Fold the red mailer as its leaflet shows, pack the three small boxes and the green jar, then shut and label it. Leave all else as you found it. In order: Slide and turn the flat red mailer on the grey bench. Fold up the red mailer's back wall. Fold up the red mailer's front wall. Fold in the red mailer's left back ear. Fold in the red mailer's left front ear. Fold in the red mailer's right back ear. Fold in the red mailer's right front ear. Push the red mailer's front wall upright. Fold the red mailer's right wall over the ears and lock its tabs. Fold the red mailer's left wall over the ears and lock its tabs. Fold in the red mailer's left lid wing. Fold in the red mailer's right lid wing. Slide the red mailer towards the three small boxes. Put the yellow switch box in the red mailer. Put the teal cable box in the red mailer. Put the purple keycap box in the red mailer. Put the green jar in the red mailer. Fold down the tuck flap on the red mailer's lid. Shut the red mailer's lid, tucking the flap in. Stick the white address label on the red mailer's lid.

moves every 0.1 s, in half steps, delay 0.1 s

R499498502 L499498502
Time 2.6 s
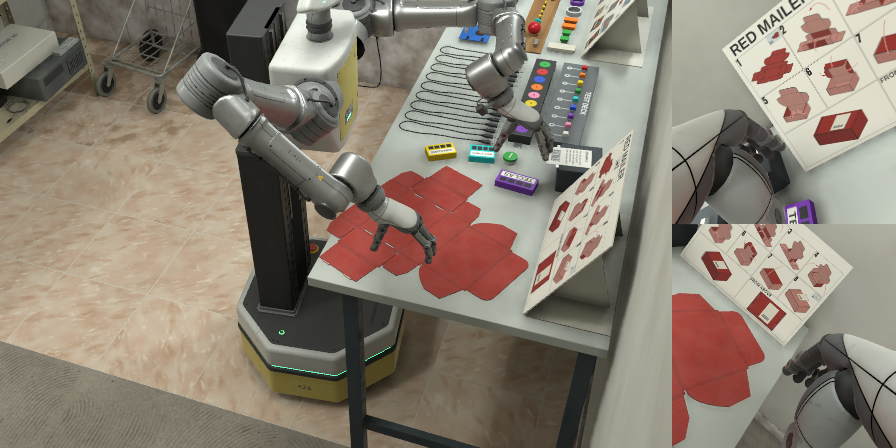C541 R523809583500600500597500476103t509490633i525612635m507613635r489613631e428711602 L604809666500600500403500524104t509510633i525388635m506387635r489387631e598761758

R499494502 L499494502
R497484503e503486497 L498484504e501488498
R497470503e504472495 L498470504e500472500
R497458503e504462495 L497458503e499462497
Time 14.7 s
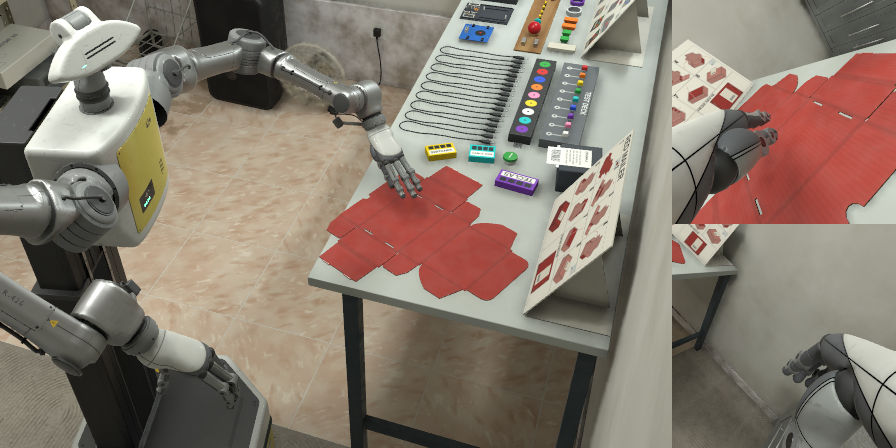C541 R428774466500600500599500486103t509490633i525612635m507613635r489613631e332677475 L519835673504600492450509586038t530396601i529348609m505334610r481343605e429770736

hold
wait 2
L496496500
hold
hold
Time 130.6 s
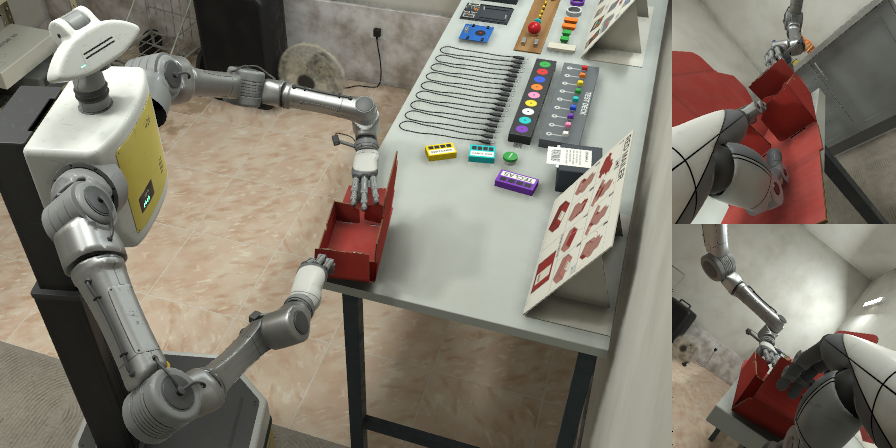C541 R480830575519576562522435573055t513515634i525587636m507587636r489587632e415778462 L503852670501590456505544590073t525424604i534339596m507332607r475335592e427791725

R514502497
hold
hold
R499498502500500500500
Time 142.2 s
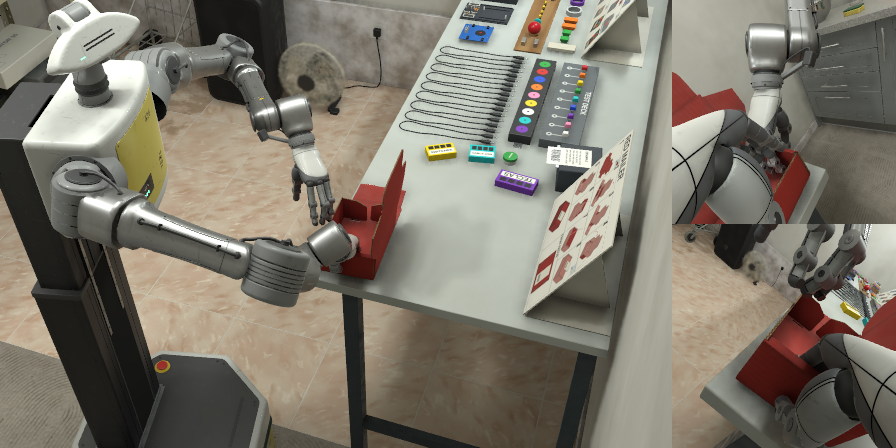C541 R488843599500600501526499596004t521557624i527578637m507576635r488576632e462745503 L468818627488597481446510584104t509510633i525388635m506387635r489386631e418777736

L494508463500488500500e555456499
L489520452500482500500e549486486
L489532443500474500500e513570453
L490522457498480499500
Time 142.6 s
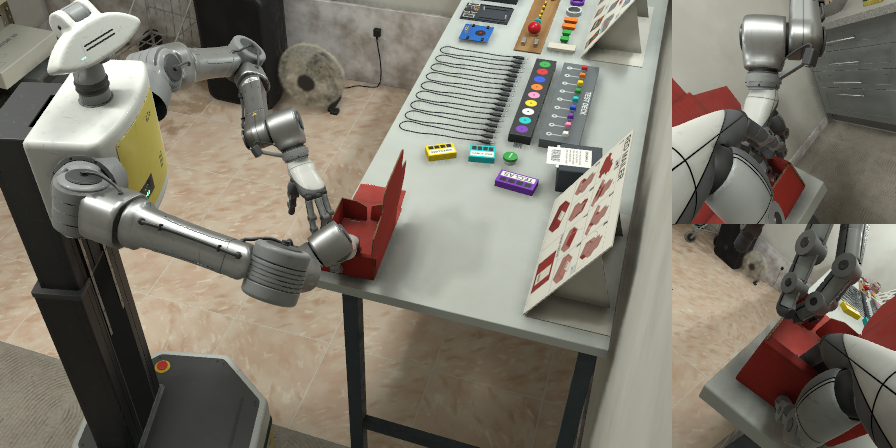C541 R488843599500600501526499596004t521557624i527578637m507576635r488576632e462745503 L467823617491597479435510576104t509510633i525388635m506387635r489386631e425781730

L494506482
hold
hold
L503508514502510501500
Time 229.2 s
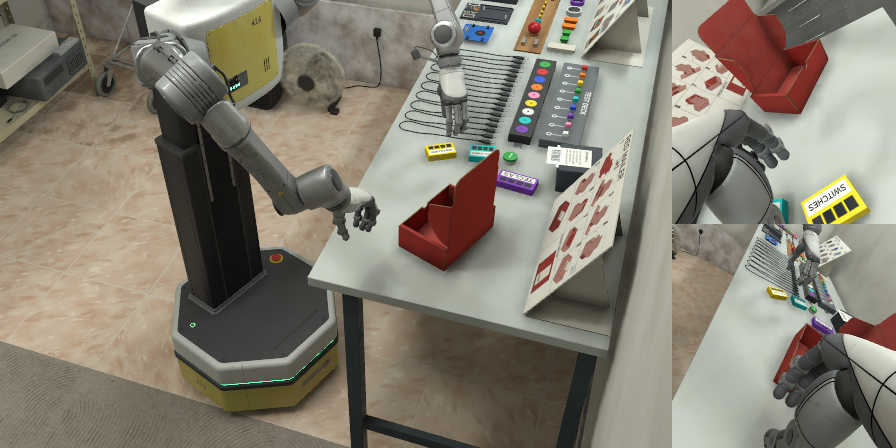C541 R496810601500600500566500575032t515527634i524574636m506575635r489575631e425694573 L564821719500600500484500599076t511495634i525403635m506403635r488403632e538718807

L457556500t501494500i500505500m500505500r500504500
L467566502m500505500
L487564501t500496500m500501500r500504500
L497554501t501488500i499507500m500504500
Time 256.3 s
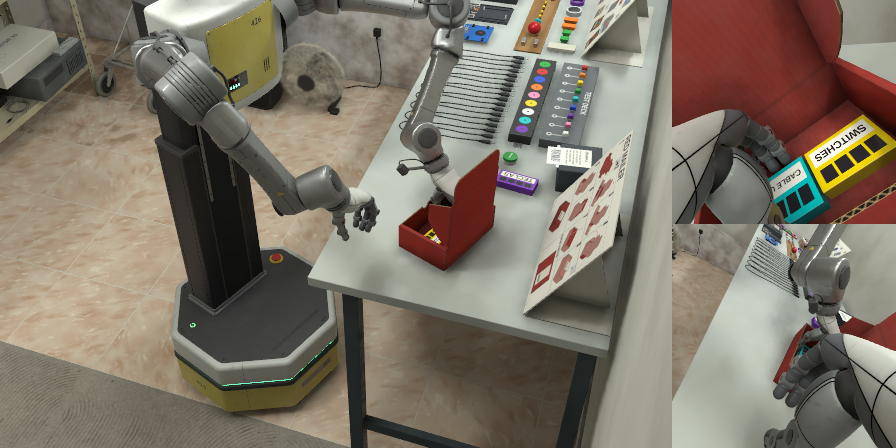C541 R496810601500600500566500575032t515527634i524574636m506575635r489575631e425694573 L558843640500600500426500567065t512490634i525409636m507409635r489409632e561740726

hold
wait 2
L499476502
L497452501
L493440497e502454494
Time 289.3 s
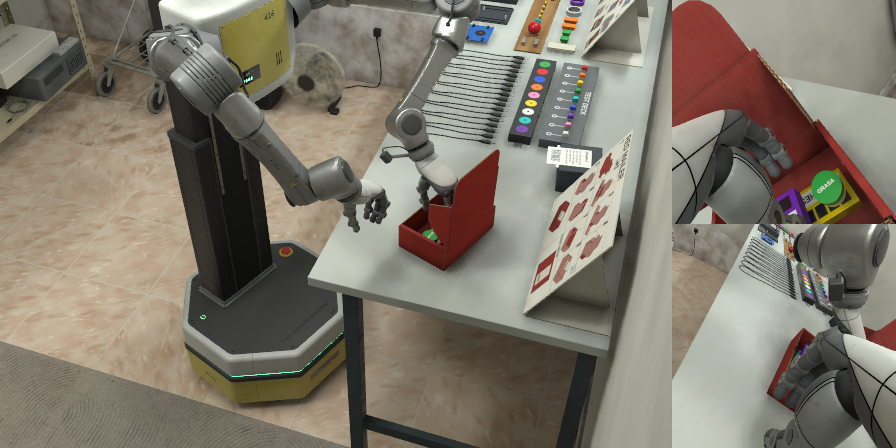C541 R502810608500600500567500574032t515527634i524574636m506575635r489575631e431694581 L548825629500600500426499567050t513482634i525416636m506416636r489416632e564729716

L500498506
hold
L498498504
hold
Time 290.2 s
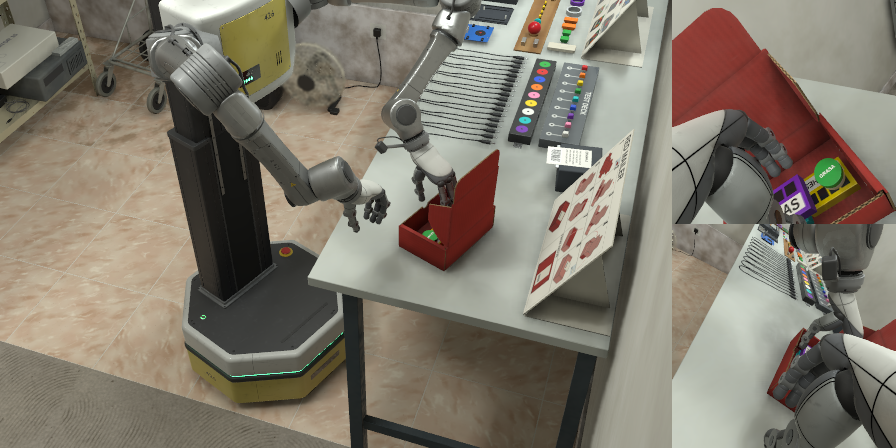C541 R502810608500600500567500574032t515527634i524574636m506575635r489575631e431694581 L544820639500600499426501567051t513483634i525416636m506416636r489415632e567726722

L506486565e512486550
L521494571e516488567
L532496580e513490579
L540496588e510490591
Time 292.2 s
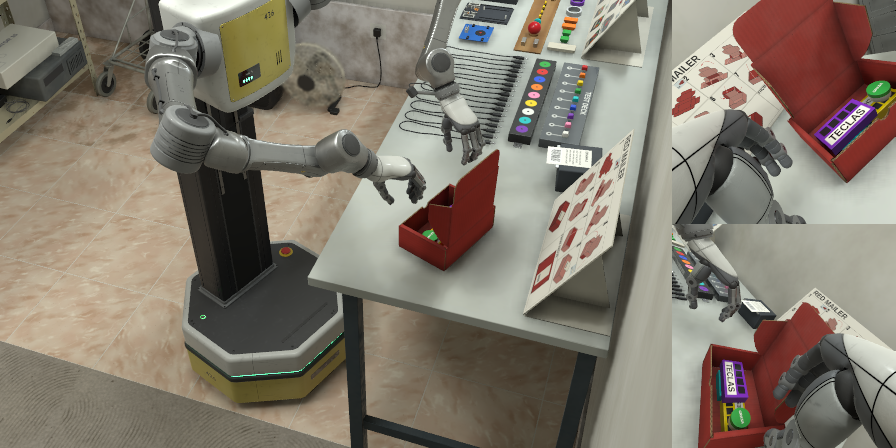C541 R526796615519598512597480515032t515527634i524574636m506575635r489575631e416723570 L566818678500600492446506584051t513483634i525415636m506415636r489415632e567720776

R515478521507530492500 L501500498489530500500
R513478521507530492500 L503500499489530500500
R510478523509528493500 L502502501489532500500
R508478523507528492500 L500502500489534500500
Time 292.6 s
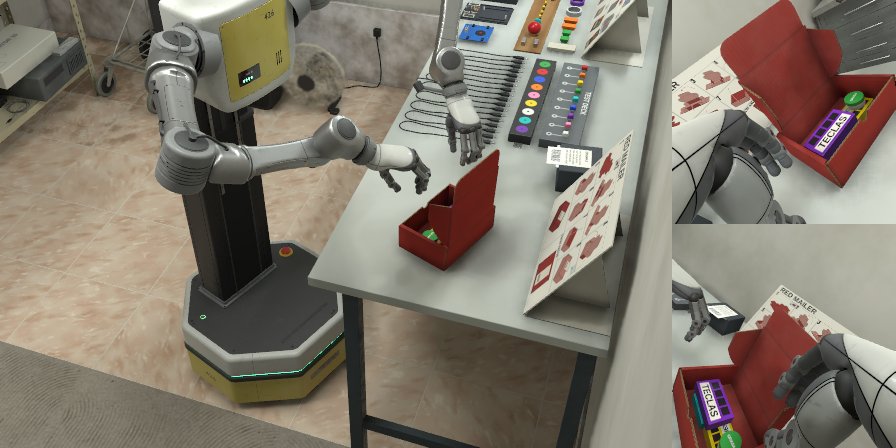C541 R530791620527595513596474489032t515527634i524574636m506575635r489575631e417734569 L567818678497599485470514594051t513483634i525415636m506415636r489415632e566723782

R508480523507528492500 L502500501487534499500
R506480522507530492500 L503500499487534501500
R503480525507528494500e530522510 L503502499487534501500
R501480524507526494500e532516511 L501502498485534500500
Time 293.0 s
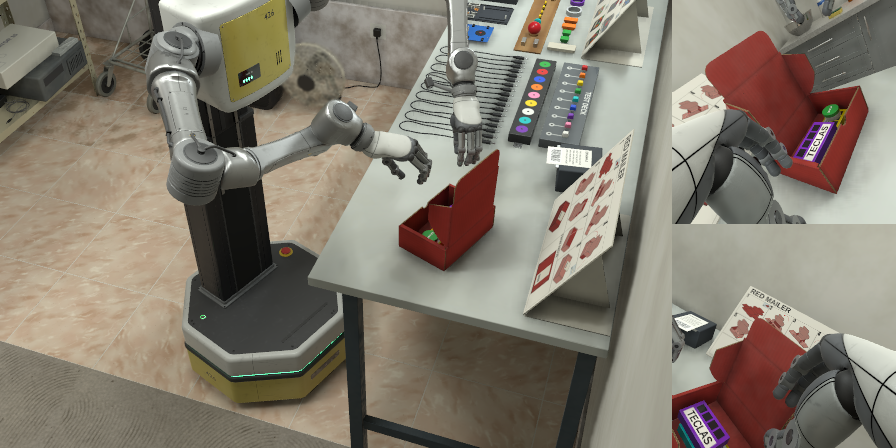C541 R531787624534593511591471469032t515527634i524574636m506575635r489575631e421740571 L567819677493597478493522597051t513483634i525415636m506415636r489415632e564733788

R498478525507526494500e534516512 L501502498485534500500
R491480527507528494500e534516512 L501502498485534500500
R483482530507526494500 L500502496485532500500
R476482533507526494500 L500504496484532502500
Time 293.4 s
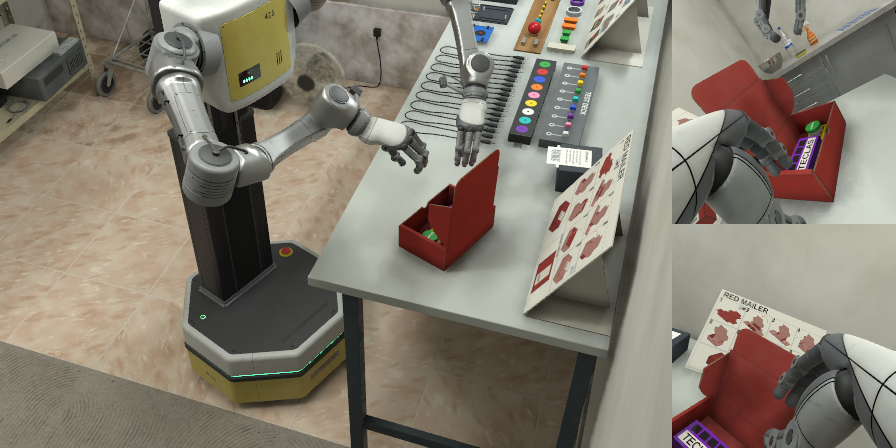C541 R530782631541591509579469447032t515527634i524574636m506575635r489575631e428744573 L568820676485594468521534592051t513483634i525415636m506415636r489415632e562744790

R471482534506526496500 L500502496484530502500
R472484532504522495500 L500504496486528503500
R481490520503512499500 L500504494486526503500
R491496507500504500500 L500504494486524503500
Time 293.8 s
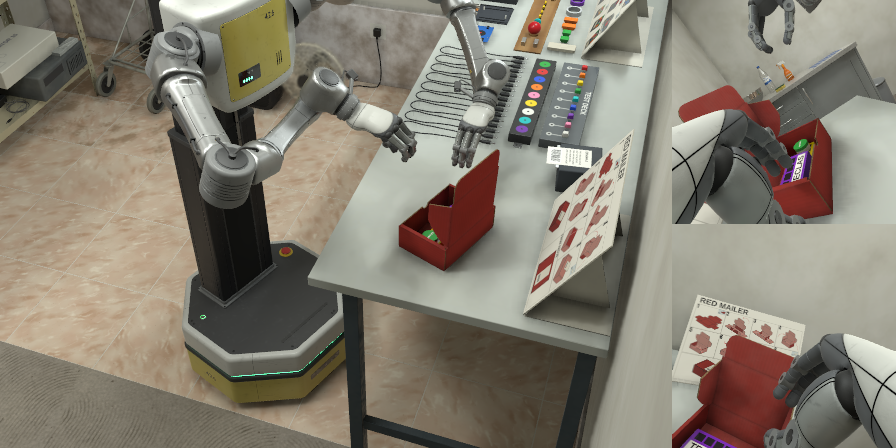C541 R526780636545589506571469436032t515527634i524574636m506575635r489575631e435748577 L568820675476590462537544582051t513483634i525415636m506415636r489415632e563751786

L499504493486522503500
R496500500 L499504493486520503500
L500504496485516505500
L500506496485514505500
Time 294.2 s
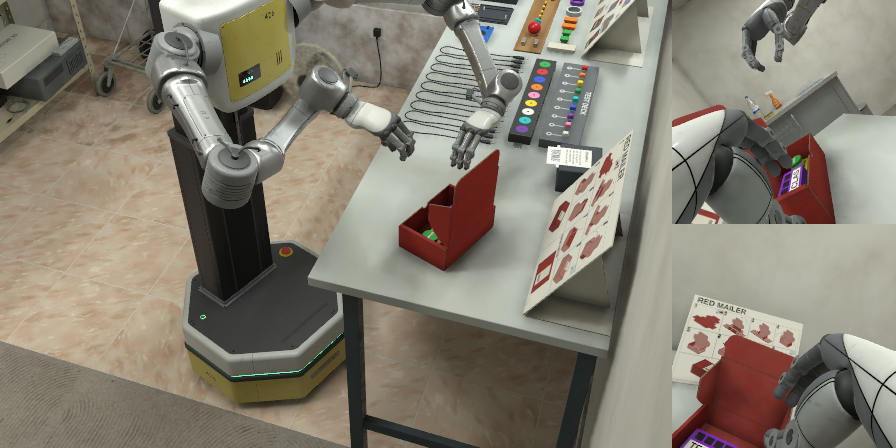C541 R526780636545589506570469436032t515527634i524574636m506575635r489575631e435748577 L568822674467583456548555568051t513483634i525415636m506415636r489415632e563758780

L498506495487510505500
L499508493486506507500
L498516488485504509500
L497524481485502511500
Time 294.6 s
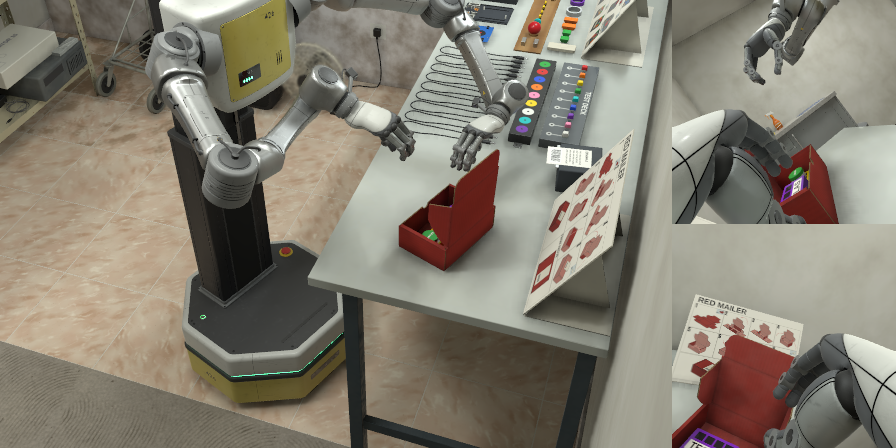C541 R526780636544589506570469436032t515527634i524574636m506575635r489575631e435748577 L568824672460577450547564560051t513483634i525415636m506415636r489415632e562765775

L495532476484500513500
L493536475484500513500
L493524484490500509500
hold
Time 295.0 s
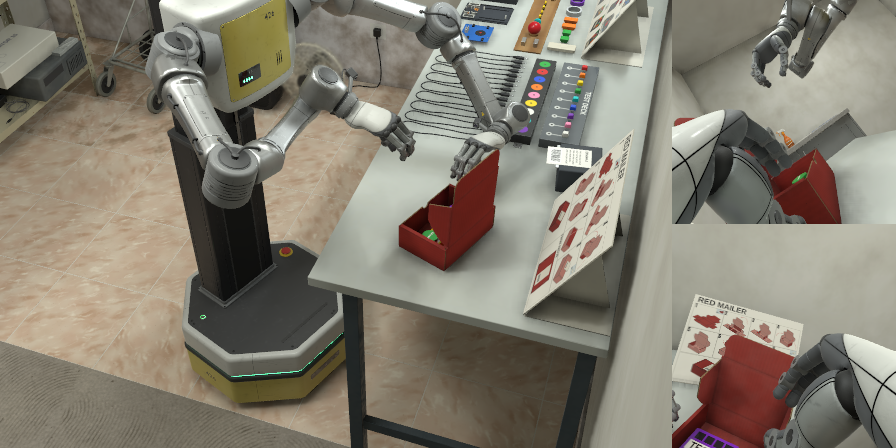C541 R526780636544589506570469436032t515527634i524574636m506575635r489575631e435748577 L568830667453567442541575552051t513483634i525415636m506415636r489415632e559776768

hold
hold
hold
hold
L497498497
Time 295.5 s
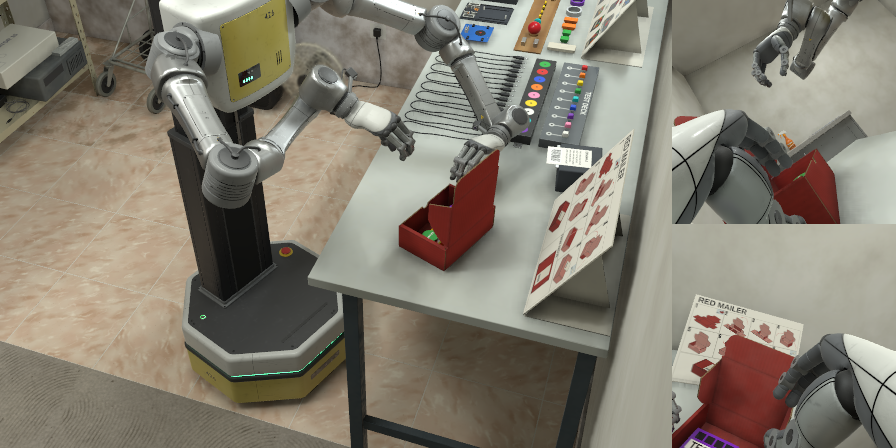C541 R526780636544589506571469436032t515527634i524574636m506575635r489575631e435748577 L568830667453567442541574552051t513483634i525415636m506415636r489415632e559776768

hold
L497498497
hold
hold
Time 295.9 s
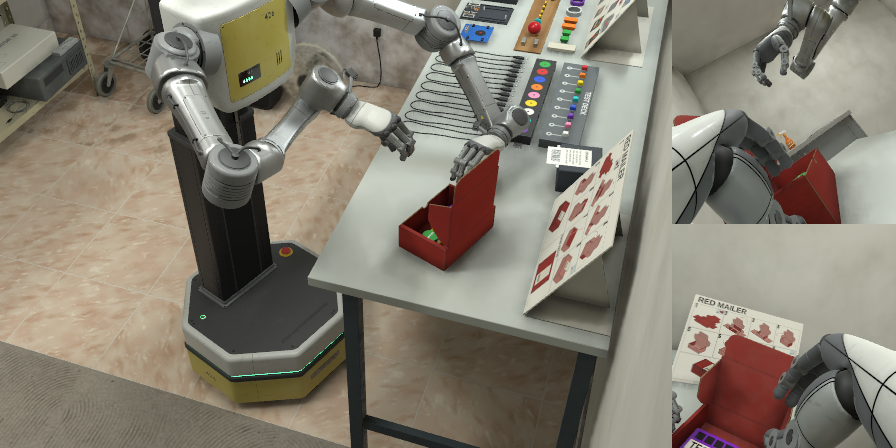C541 R526780636544589506570469436032t515527634i524574636m506575635r489575631e435748577 L568830666453567442541574553051t513483634i525415636m506415636r489415632e559776767

R520496493e506490500 L500508500
R543494485502500501500e514484503 L504520500
R553492481e519488508 L505526498500502500500
R558488479502502501500e524488510 L506524496
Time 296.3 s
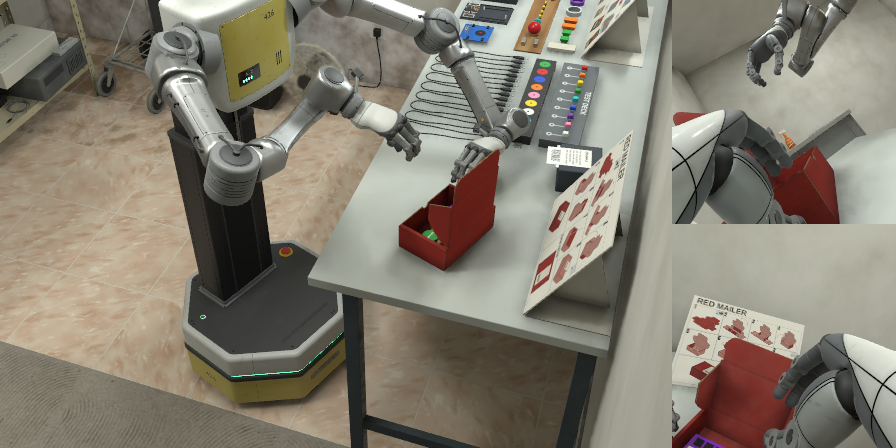C541 R532779634544590506571470436032t515527634i524574636m506575635r489575631e438746578 L569833666453567442541575552051t513483634i525415636m506415636r489415632e558779764

R568484472e528482511 L501514498500502500500
R580480464502500501500e528480511
R590476459502500501500e536478517 L496504498m500505499
R592474455502502501500e541478521 Li500503499m500506499
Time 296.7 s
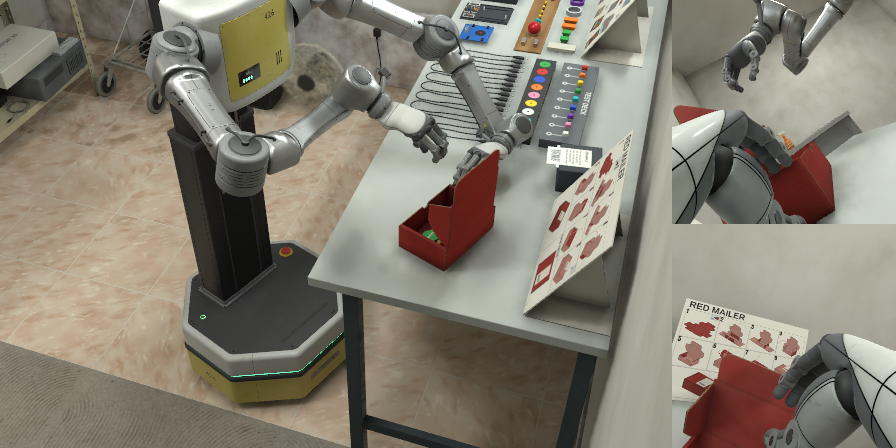C541 R549776628542590507571472435032t515527634i524574636m506575635r489575631e445741581 L570835666452566442541575551055t513483634i525414636m506411636r489415632e558780762

R576478462504502502500e534480518 Lm500507499
R553484470 Lm499508499
R527504481502502501500 Li500504500m499509499
R511526489504502502500 Lm499510499
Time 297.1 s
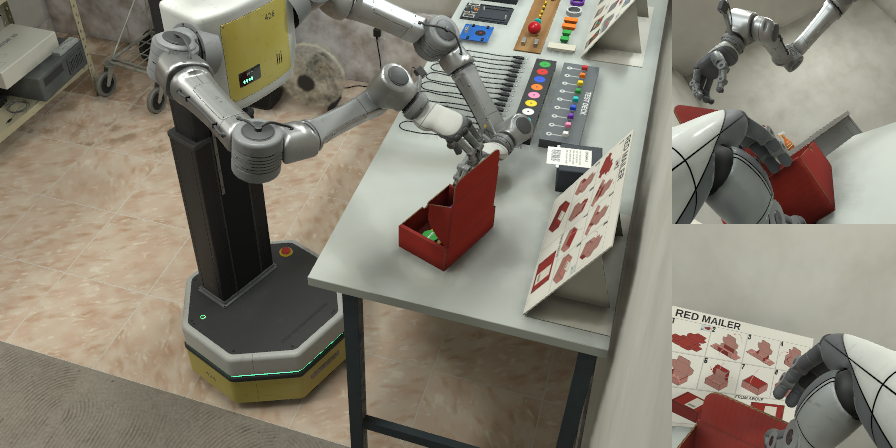C541 R564774620540591509571475434032t515527634i524574636m506575635r489575631e450738584 L570835666452566442542575551054t513483634i525414635m507411636r489415632e558781762

R502554494504500502500 Lm499511499
R502566496502500501500e501540507
R499544497 Lm499511498
R498514499500500500500 Li499503500m499511498
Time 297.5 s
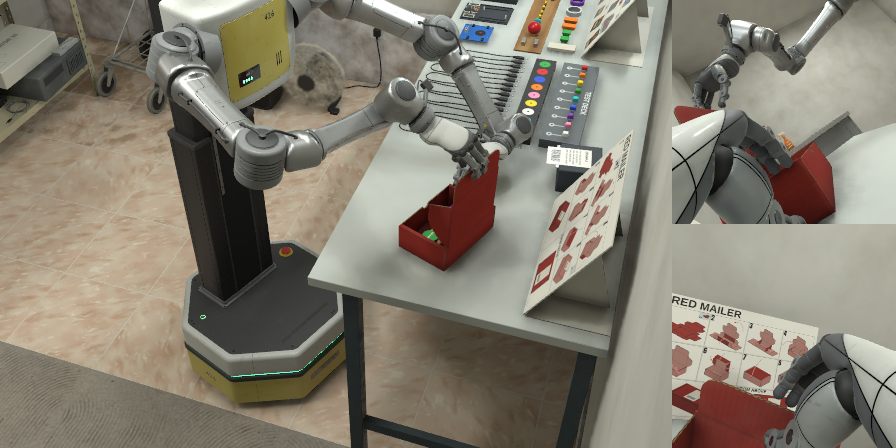C541 R565784620539592510571477433032t515527634i524574636m506575635r489575631e450745585 L570835666452566442542575551053t513483634i525415635m507413636r489415632e558780761

Lm500512498
hold
Lm500512498
Lm500513498
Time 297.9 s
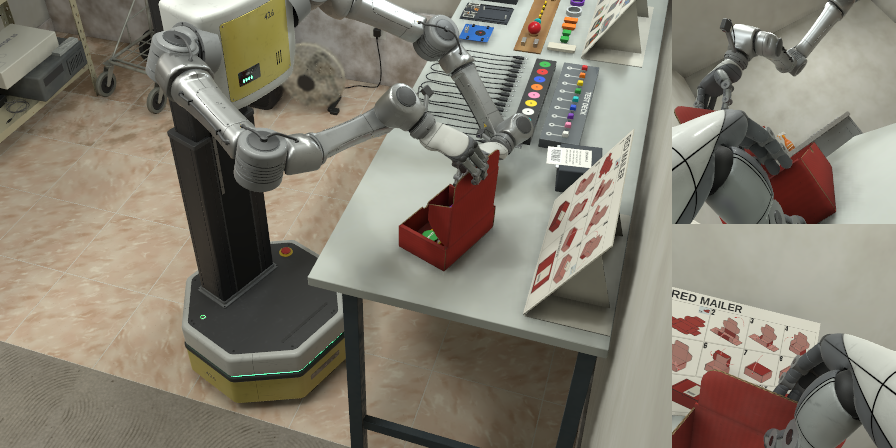C541 R565785620539592510571477433032t515527634i524574636m506575635r489575631e450745585 L570835666452565442541576551052t513483634i525416635m506413636r489415632e558780761

R498496499 Li500502500
hold
Lm500513497
Lm500514497
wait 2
Rt500503500i500495500m500496500r500497500 Li500501500m499515497
Rt501504500i500494500m500495500r500495500
Ri500493500m500495500
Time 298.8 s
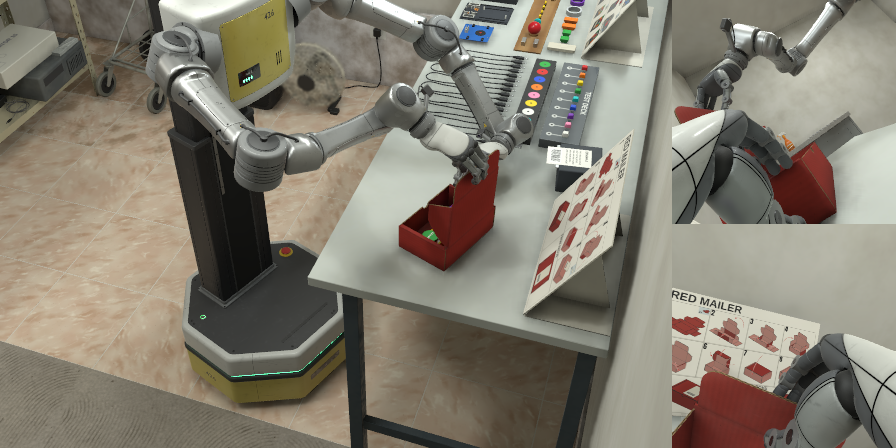C541 R565785620539592510571477433028t515528634i524572636m506573636r489574631e450745585 L570835666452565442541576551052t513483634i525416635m506414636r489415632e558780761

Rt501504501i500493500m500495500r500495500
Ri500493500m500495500r500495500 Lm500515497
Rt501504500i500493499m500495500r500495500 Li500500499
Rt501506500i500493500m500495500r500495500 Lm500516496
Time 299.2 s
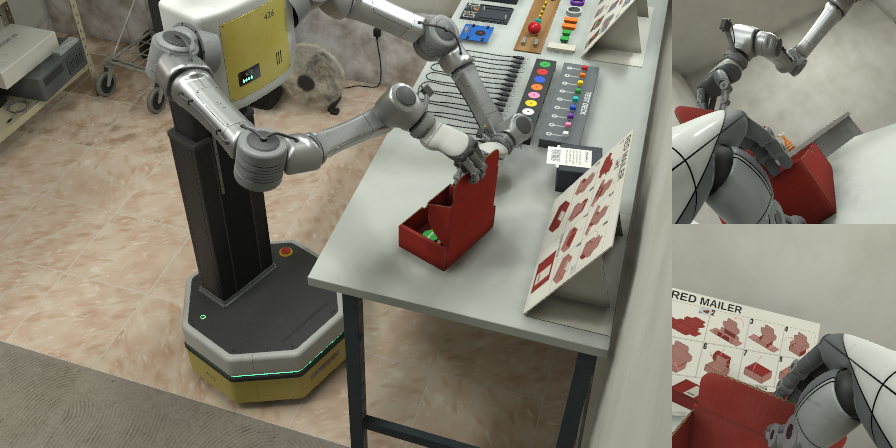C541 R565785620539592510571477433017t515532635i524564636m506567636r489567631e450745585 L570835666452565442541576551052t513483634i525416635m506414636r489415632e558780761

Rt501506500i500494500m500495500r500495500
Rt501505500i500494500m500495500r500495500 Li500499501
Rt501506500m500494500r500495500 Li500499501m499517496
Rt501506500m500494500r500495500
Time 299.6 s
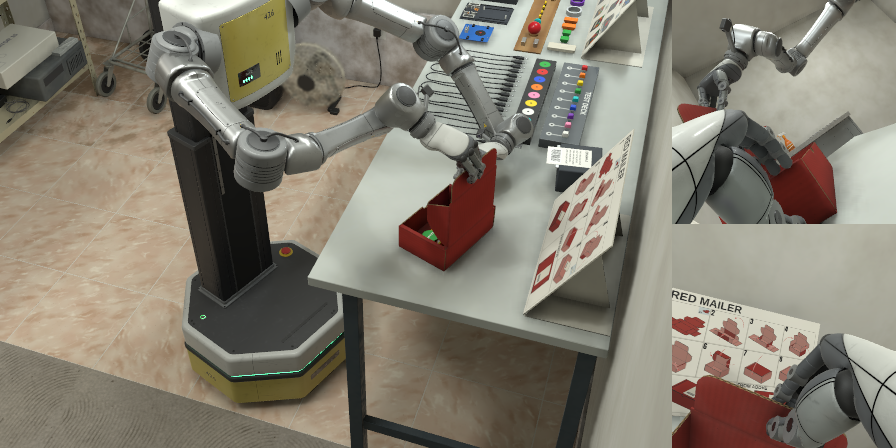C541 R565785620539592510571477433003t517539635i525557636m506560636r489561631e450745585 L569835666452565442541576551052t513483634i525416635m507414635r489415632e558780761

Rt500502499i500497499m500499499r500495500
Rt501507497i499493497m500500498r500493500 Lm500517496
Rt501513495i498489496m500499498r500494500
Rt502518493i497488495m500497498
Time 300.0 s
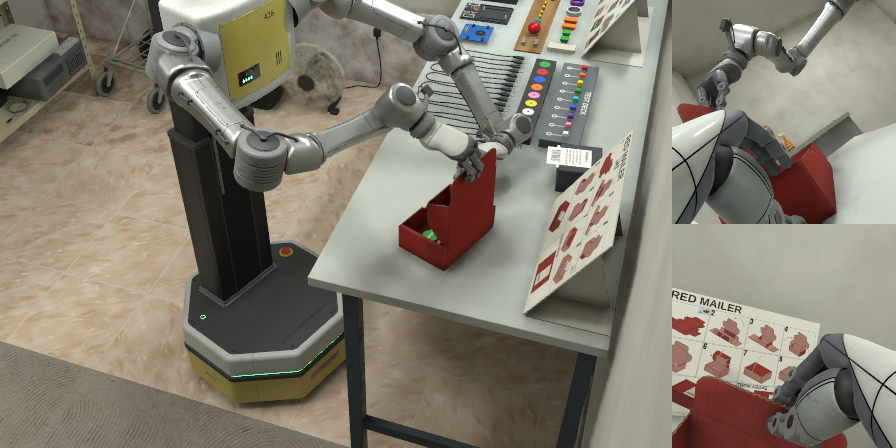C541 R565785620539592510571477433001t517540634i525556636m506558634r489555632e450745585 L569835666452565442542576550052t513483634i525416635m506414635r489415632e558780761

Rt502517494r500497498
Rt502517494r500496498 Li500499500m499518496
Rt501517494
Rt501517494i498489496m500498500r500497499
Rt501517494r500496498
Rt501517494 Lm500518496
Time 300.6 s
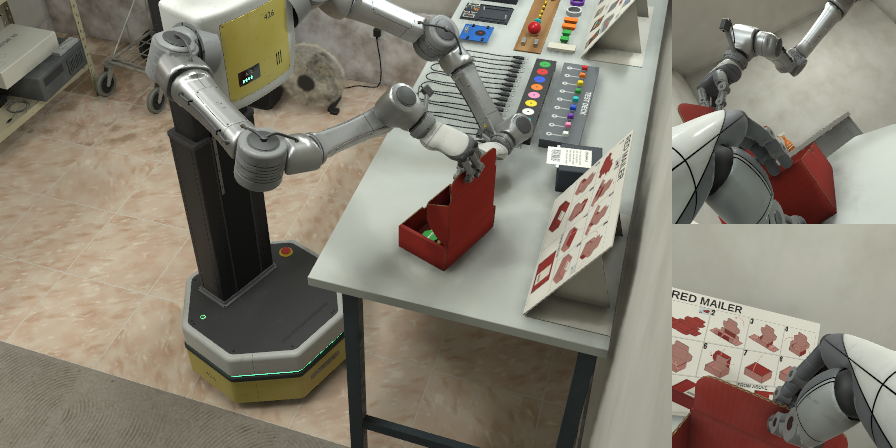C541 R565785620539592510571477433000t517541634i525555636m506556634r488554632e450745585 L569835666452565442542576550052t513483634i525415635m506414635r489415632e558780761

R497498503497500497500t501517494
R493500506491500490500t501517494 Lm500519496
R491500507486500486500t501517494
R488502508485500483500t501517494
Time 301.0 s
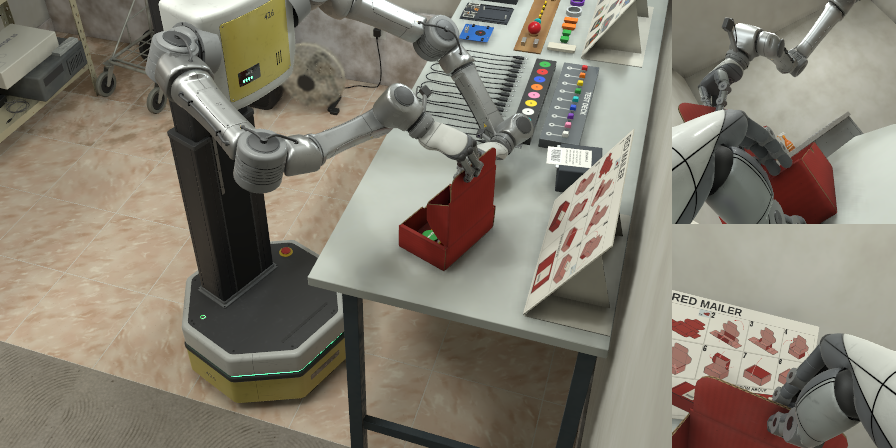C541 R564785620544589505570469435000t517540634i525555636m506556634r488554632e450748585 L570835666452565441541576550052t513483634i525415635m507415635r489415632e558780761

R488504508482500480500t501517494
R488504508480500479500t501517494 Lm499519495
R488506508479500478500t501517494e495534507
R489508511476500475500t501517494i497488495e495532507
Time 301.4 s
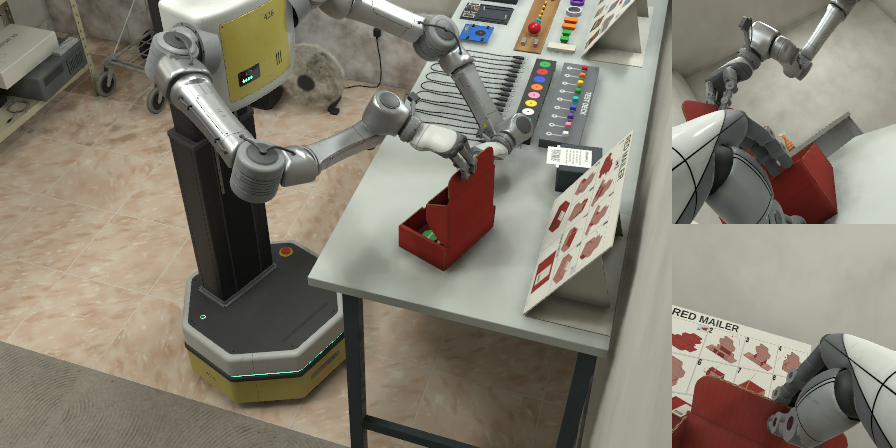C541 R563785622556583494564452440000t517541634i525556636m506556634r488554631e448755585 L569835666452565441541576550052t513483634i525415635m507415635r489415632e558780761

R490510509476500475500t501517494r501497499
R490512509478500476500t501517494
R490512509478500476500t501517494m500498499
R491514507479500478500t501516494e498530510
